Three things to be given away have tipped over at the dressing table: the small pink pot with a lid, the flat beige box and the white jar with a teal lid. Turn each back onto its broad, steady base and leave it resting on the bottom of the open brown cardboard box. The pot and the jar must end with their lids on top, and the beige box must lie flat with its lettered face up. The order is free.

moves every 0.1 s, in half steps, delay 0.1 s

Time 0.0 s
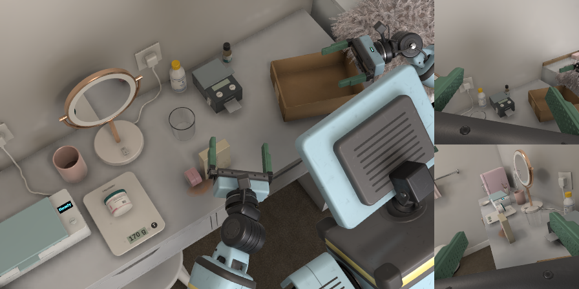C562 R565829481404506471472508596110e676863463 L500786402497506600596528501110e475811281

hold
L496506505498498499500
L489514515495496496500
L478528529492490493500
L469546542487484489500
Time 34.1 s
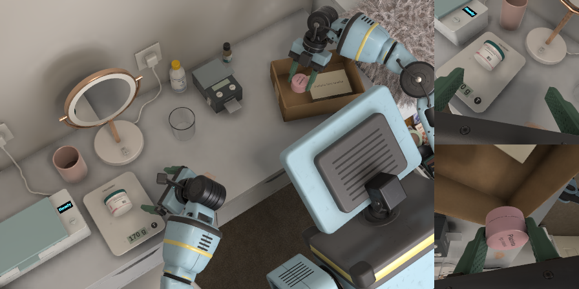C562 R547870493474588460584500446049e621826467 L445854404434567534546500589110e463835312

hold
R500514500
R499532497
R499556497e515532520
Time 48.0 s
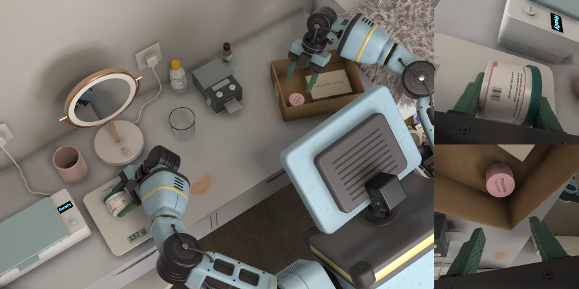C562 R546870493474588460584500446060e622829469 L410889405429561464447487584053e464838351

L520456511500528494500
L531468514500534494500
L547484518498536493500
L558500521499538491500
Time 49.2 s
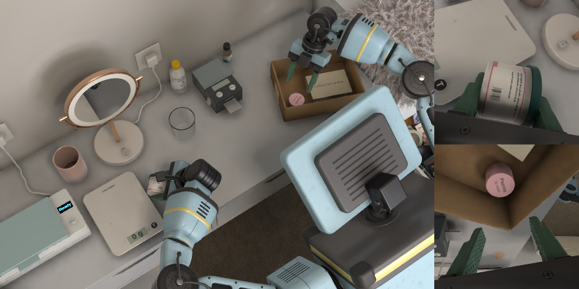C562 R547870493474588460584500446060e622829469 L443882417435573520521492598053e462833332

L567506520498538493500
L567506520501536492500
L567508520501536492500
L563512519499536491500
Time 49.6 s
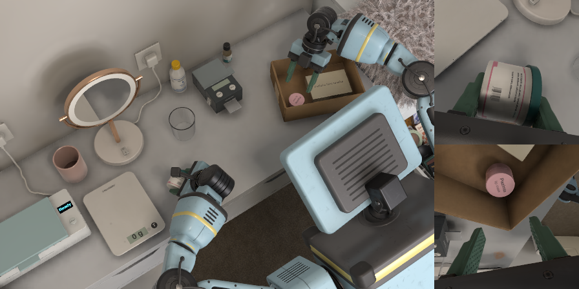C562 R547870493474588460584500446060e622829469 L456883422445576534544491589053e462833330

L552524515499534491500
L541536511500532494500
L523542506499524496500e493528496
L511542504499516496500
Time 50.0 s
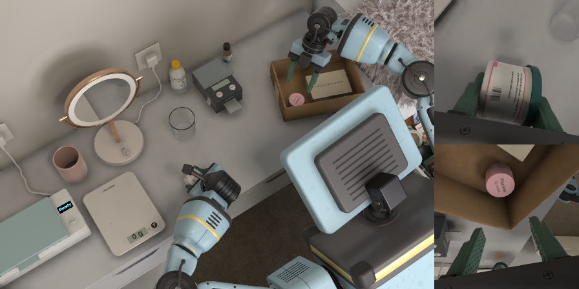C562 R547870493474588460584500446060e622829469 L469888425461579547566489575053e461835329

L504532501
L500518500500504500500
L500506500500502500500
hold
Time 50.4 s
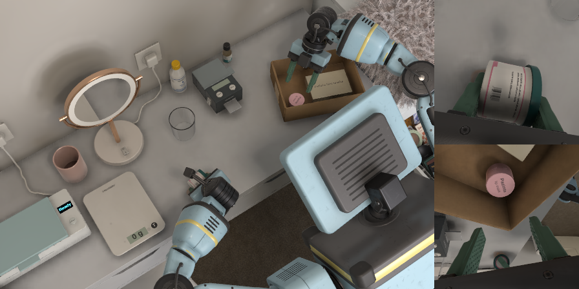C562 R547870493474588460584500446060e623829469 L471896426468580550573487567053e460839328

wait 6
L500502500
L500504500
hold
hold
hold
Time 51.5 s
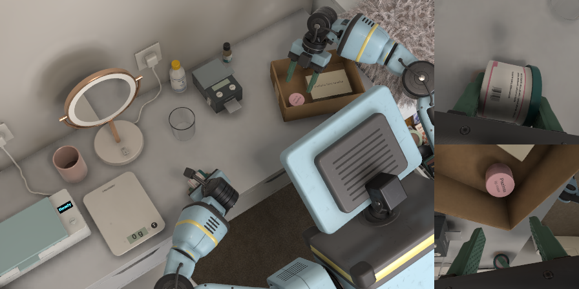C562 R547870493474588460584500446060e622829469 L471896426468580550573487567053e460840328

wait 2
L500506500500500500523
hold
L500504500
hold
L501496498
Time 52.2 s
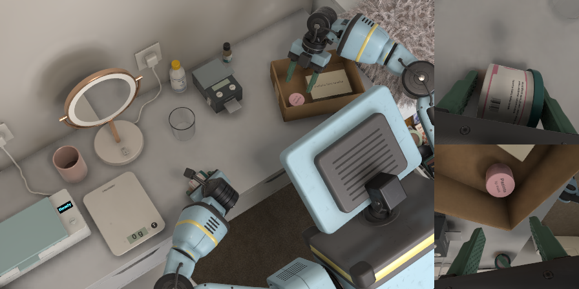C562 R546870493474588460584500446060e622829469 L471897426468580550573488567076e460840328

L504486493
L507470485
L513446475
L517432468
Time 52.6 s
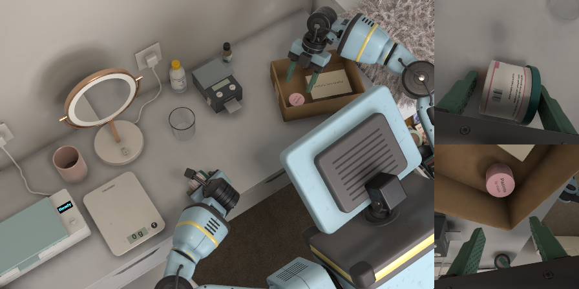C562 R546870493474588460584500446060e622829469 L472895425468580550573487567076e461839326

L516442471
L510462482
L504484493
L501496498
